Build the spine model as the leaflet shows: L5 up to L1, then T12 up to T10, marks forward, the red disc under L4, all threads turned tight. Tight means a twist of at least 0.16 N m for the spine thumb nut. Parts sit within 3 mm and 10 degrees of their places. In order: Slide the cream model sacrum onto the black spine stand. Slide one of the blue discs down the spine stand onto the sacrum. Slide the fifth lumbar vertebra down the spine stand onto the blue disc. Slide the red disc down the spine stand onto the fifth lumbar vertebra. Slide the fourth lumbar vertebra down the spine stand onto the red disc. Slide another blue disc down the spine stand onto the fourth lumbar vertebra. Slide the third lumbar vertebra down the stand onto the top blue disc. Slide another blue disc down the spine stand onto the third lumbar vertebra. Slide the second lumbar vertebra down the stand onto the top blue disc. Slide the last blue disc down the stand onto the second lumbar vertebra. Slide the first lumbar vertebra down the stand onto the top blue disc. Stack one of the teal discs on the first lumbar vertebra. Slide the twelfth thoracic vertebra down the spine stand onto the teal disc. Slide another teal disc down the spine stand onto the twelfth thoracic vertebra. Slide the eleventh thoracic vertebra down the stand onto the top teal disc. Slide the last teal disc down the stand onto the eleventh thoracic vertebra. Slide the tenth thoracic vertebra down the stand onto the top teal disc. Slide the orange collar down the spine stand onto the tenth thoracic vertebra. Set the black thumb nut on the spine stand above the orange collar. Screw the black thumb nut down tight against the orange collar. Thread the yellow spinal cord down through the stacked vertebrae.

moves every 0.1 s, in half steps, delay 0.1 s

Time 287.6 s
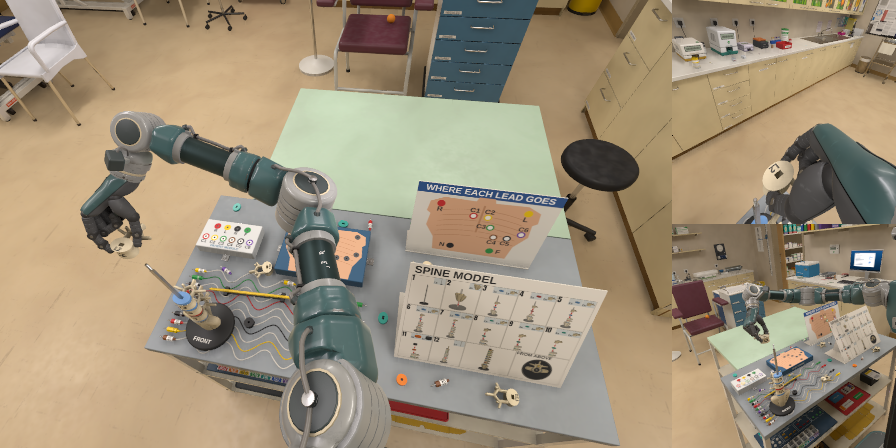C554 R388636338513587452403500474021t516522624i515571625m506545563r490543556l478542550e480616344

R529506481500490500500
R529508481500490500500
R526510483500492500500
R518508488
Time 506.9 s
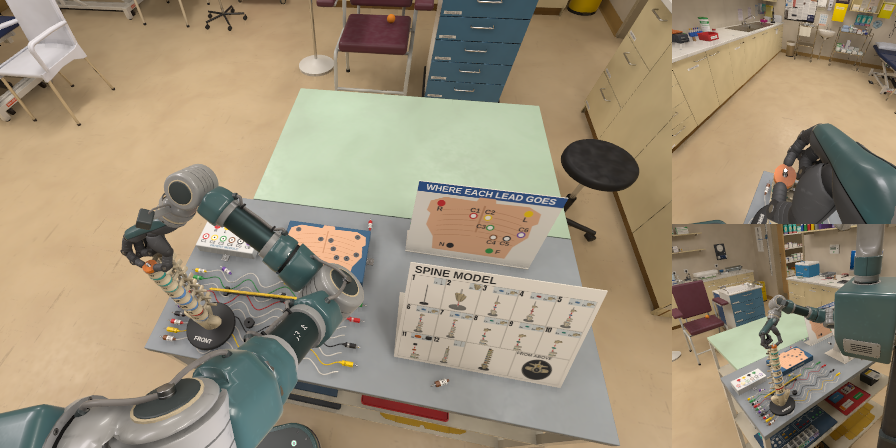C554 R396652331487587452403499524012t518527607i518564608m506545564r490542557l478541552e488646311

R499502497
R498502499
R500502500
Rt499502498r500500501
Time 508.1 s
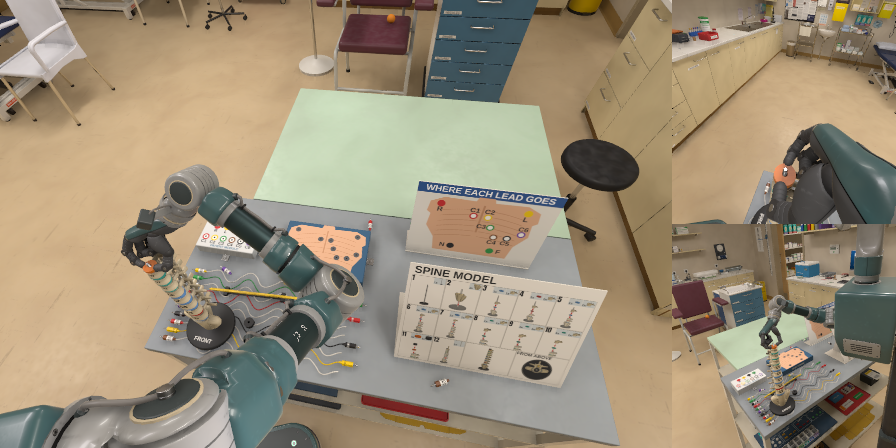C554 R396653332487587452403499524012t518528607i518564608m506545563r490543556l478542551e488646311

hold
R503498497
R500498496
hold
R498500495
R498502495
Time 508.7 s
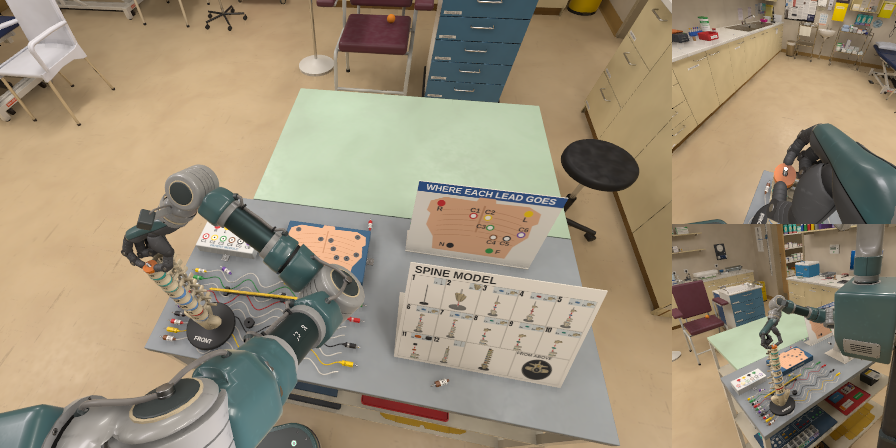C554 R396653331487587452403500524012t518528607i518565608m506545563r490543556l478542551e488646311

hold
R500502496
R501500496
R499498493
R497498492
hold
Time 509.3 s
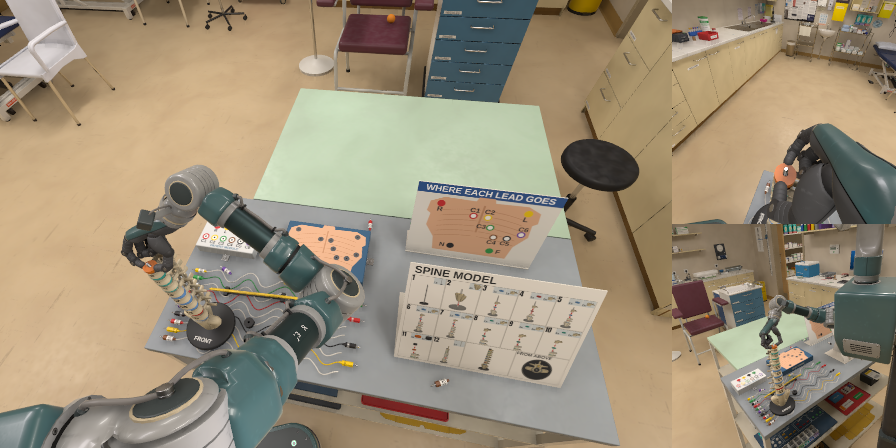C554 R396653331487587452403500524012t518528606i518565608m506545563r490543556l478542551e488646311

R498502495t500504498i501491496
Rt500505498i501490496
R498504495
R500502496
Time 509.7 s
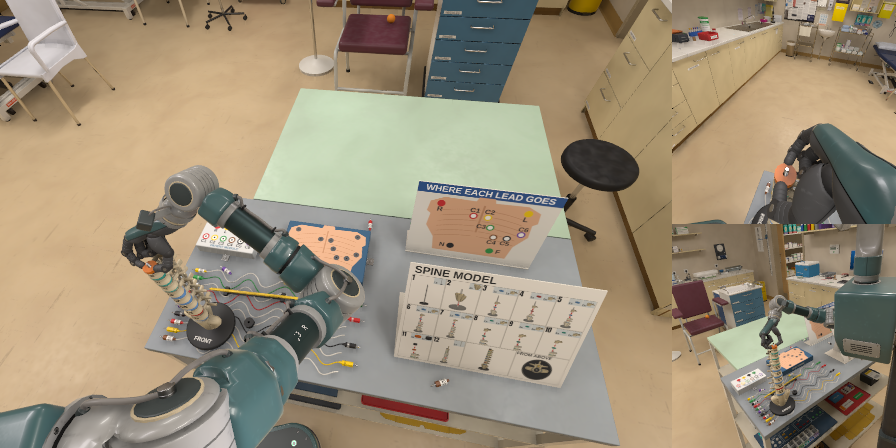C554 R396653331487587452403499524012t518528607i518565608m506545563r490543556l478542551e488646311

R500500494
R499498493
R496500494
hold
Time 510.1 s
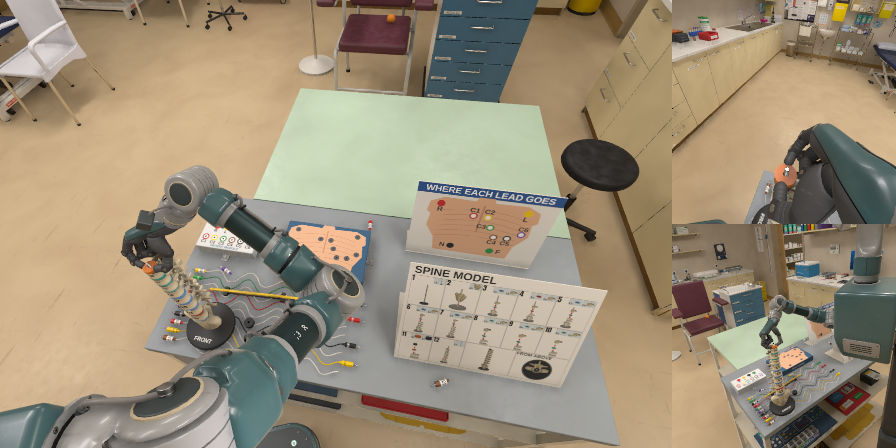C554 R396653331487587452403500524012t518528607i517565608m506545563r490543556l478542551e489646311

hold
R497502497
R498502495
R497500492
R496498494
hold
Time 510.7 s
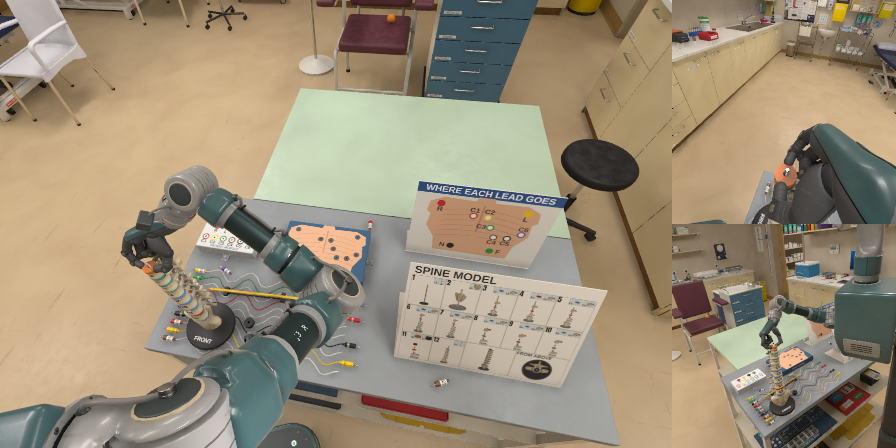C554 R396653331487587452403499524012t518528607i517564608m506545563r490543556l478542551e488646311

R497500497
R497502497
hold
R498502495
hold
R496498494
R495498496
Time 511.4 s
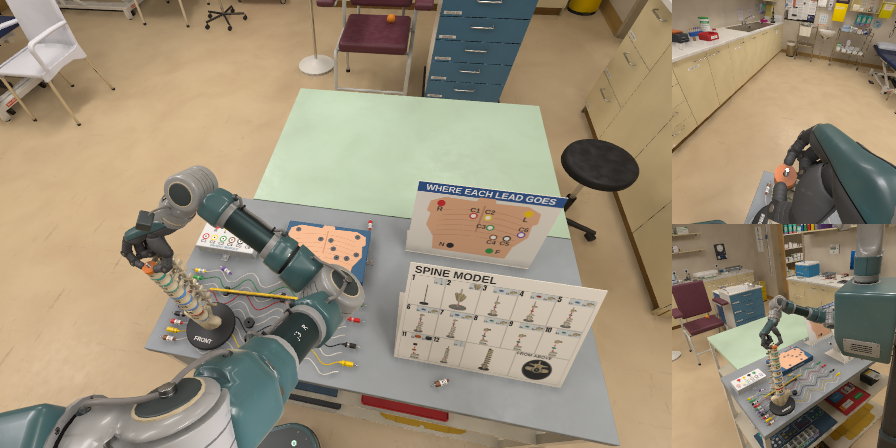C554 R395653331487587452403499524012t518528607i517564608m506545563r490543556l478542551e488646311

R496500499
hold
R497502497
R497504497t499504498i501492496
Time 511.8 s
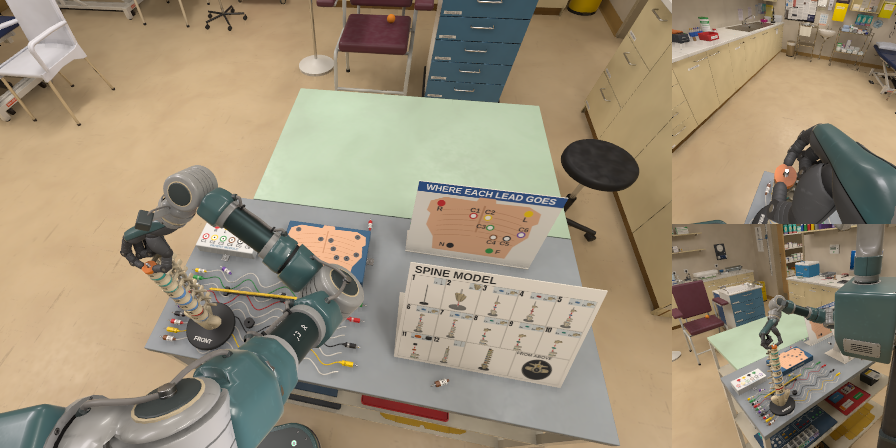C554 R395653331487587452403499524012t518528607i518564608m506545563r490543556l478542551e488646311

R497502497
R497500497t499505498i502491496
Rt499506497
Ri502490495
R497500497
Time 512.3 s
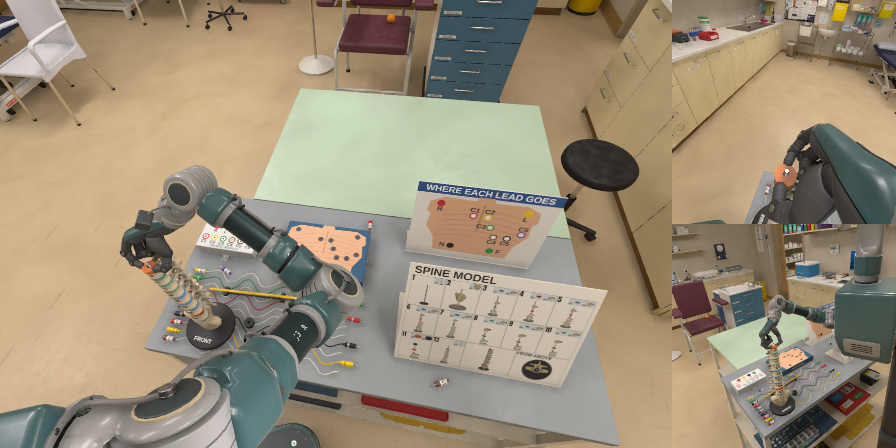C554 R395653331487587452403500524012t518528607i518564608m506545563r490543556l478542551e488646311

Ri501491495
Rt499505498i501492496
R496496499
hold
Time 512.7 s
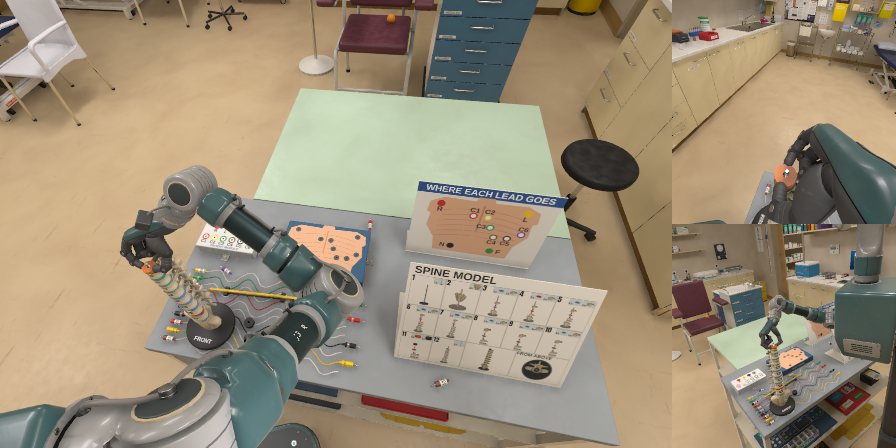C554 R395653331487587452403500524012t518528607i518564608m506545563r490543556l478542551e488646311

R496500499t499503498i501493497
hold
R499502497t500504497
Rt500505497i502492496
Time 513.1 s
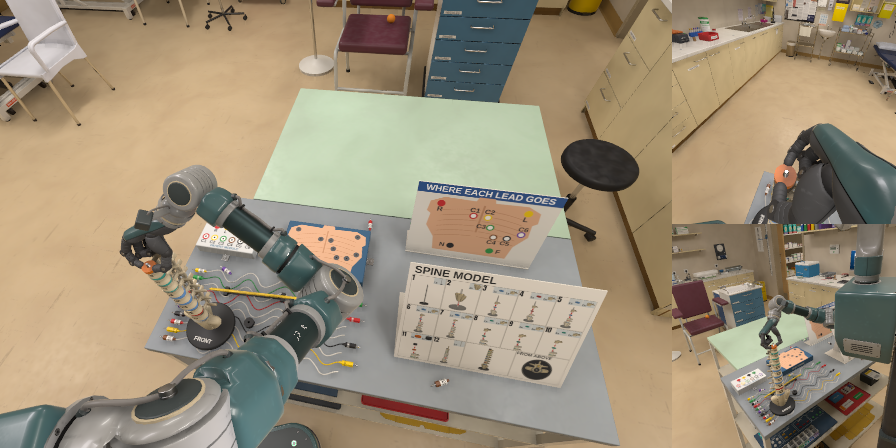C554 R395652331487587452403499524012t518527607i518564608m506545563r490543556l478542551e487646311

R496504499
R496502499t499503498i501494497
R497500497
R496496499i501493497
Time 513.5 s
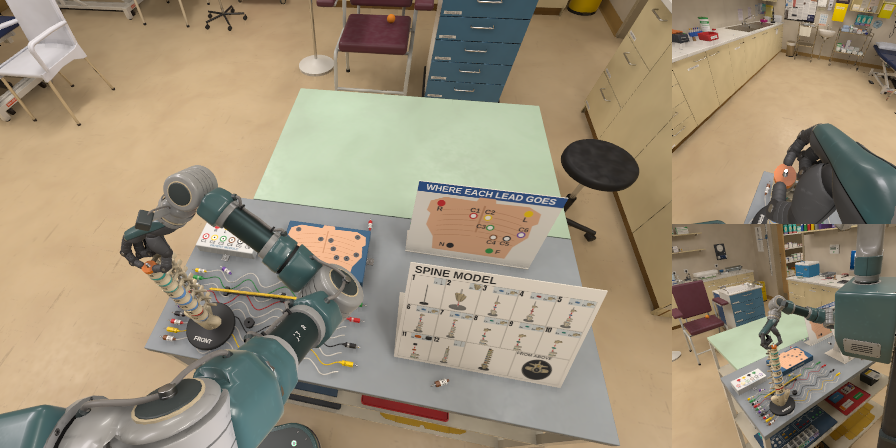C554 R395653331487587452403499524012t519527607i518564608m506545563r490543556l478542551e487646311

Rt498504498
R498500499t498505497i501492496
Rt499506497i501491496
R498502499
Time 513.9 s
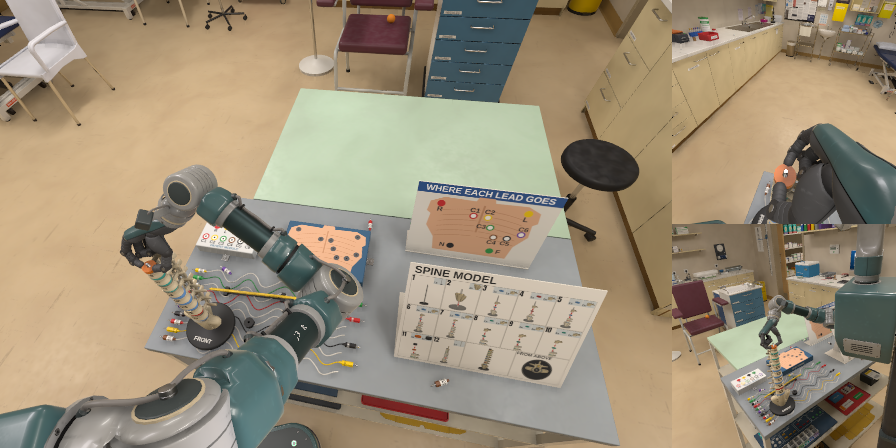C554 R395653331487587452403499524012t518527607i518564608m506545563r490543556l478542551e487646312

R499504497i502492496
R498502499i502491496
R497500501
R498498499
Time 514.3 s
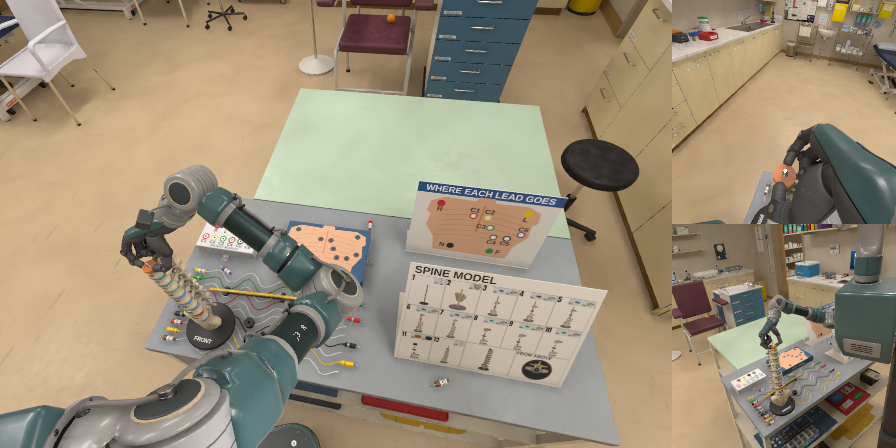C554 R395653332487587452403499524012t519527607i518564608m506545563r490543556l478542551e488646311

hold
R499500497t498506497
R499502497i501492496
Ri501491496
R498502499
R497500501
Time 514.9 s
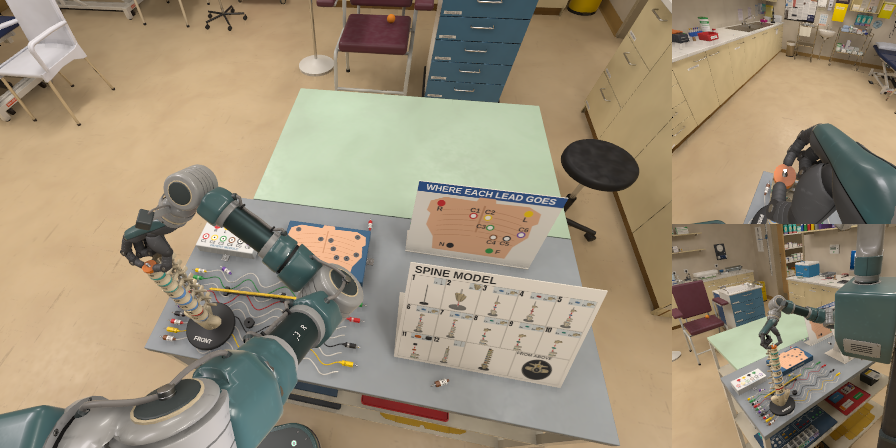C554 R395653332487587452403499524012t519527607i518564608m506545563r490543556l478542551e488646311

R500498500
R501500498
hold
hold
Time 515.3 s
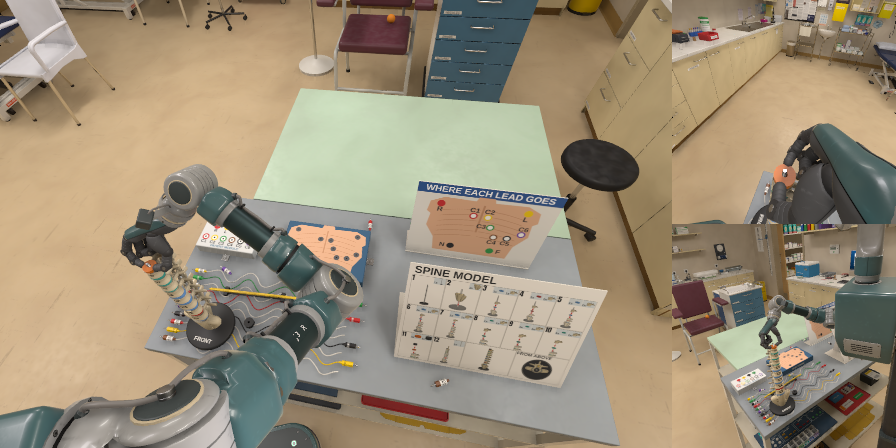C554 R395653332487587452403499524012t519527607i518564608m506545563r490543556l478542551e488646311

R499502497
hold
R502498501
R501498498
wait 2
